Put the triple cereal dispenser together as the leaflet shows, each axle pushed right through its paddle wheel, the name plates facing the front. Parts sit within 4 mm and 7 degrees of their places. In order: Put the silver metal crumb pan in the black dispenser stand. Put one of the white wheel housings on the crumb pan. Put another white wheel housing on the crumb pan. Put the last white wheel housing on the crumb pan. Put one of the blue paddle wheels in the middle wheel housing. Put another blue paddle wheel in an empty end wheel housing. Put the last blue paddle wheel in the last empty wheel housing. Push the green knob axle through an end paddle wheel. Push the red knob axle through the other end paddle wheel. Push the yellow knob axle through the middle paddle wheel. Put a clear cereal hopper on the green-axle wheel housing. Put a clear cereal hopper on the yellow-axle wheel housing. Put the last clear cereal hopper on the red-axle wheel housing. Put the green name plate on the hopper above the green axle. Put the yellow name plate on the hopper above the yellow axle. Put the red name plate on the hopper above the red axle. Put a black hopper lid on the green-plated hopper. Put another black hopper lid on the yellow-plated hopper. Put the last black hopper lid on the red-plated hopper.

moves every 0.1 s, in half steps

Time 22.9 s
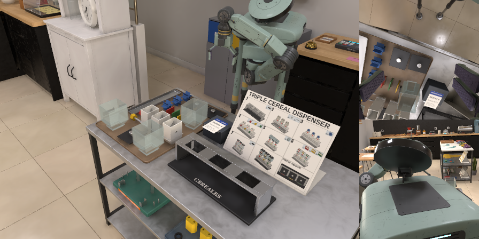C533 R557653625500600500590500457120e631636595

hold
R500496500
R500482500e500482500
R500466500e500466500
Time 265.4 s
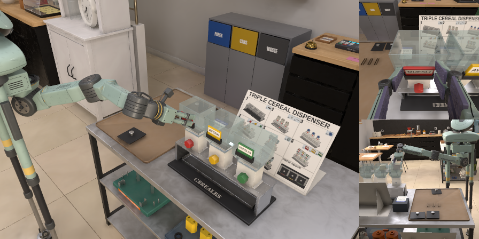C533 R506652487563551558568500427063e414641521

hold
hold
hold
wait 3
R493508492
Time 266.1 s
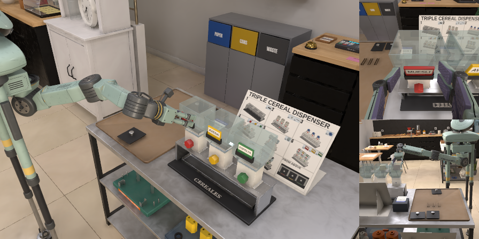C533 R506652487563551558568500427072e414641521

R485516486
R482520483
R484518484
R490512491
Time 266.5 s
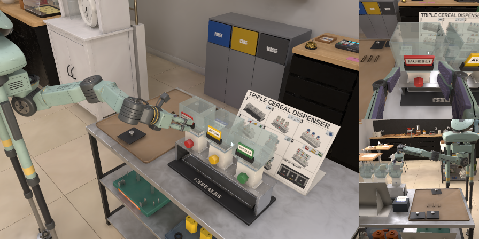C533 R502656483563551558568500427072e414642521

hold
hold
R500498500500500500472
hold
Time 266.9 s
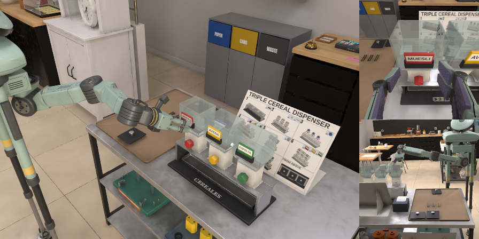C533 R502656483563551558568500427072e414642521

hold
hold
hold
hold
hold
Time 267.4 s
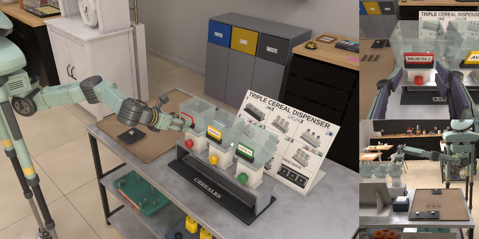C533 R502656483563551558568500427059e414642521

hold
hold
hold
hold
R506500504
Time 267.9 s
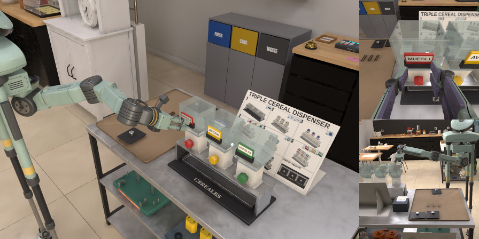C533 R502656483563551558568500427044e414642521

R510500511
R513502513
R511500509
R499500498
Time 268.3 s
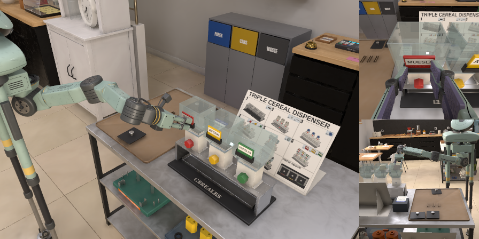C533 R504656485563551558568500427044e415642522

R490500491
R490500491
hold
hold
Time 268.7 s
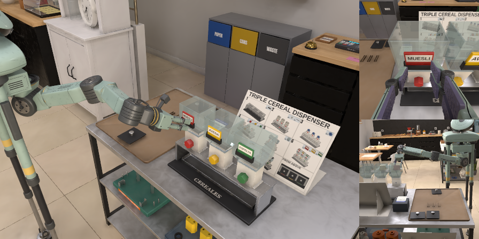C533 R503656484563551558568500427044e415642522

hold
R487490492
R472484486
R463492502
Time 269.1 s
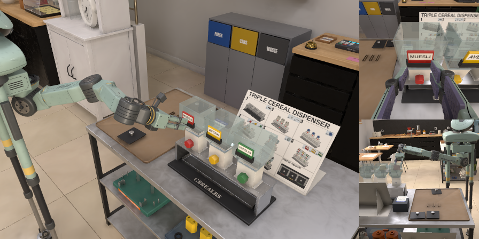C533 R499654482563551558568500426044e414641522

R461506528
R453522554e511484587
R443534568497498503500e506482604
R436542572491496510500e499484604
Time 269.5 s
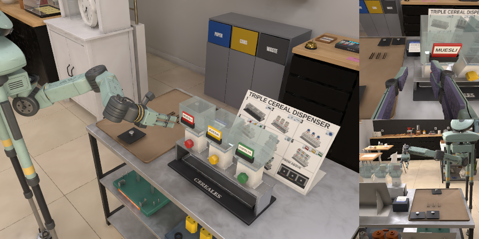C533 R488659493563552557568499426044e416638539

R436548572483496518500e494488601
R438552572479496524500e490494601
R439550569475494525500e482492597
R437552570474492528500e472486598
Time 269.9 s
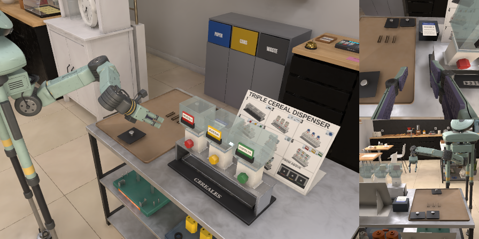C533 R474670508552570548570498428044e413636561

R435554571474494528500e468492598
R435554571474494528500e468510599
R436554568474494528500e461508596
R436554568474494528500e456516595
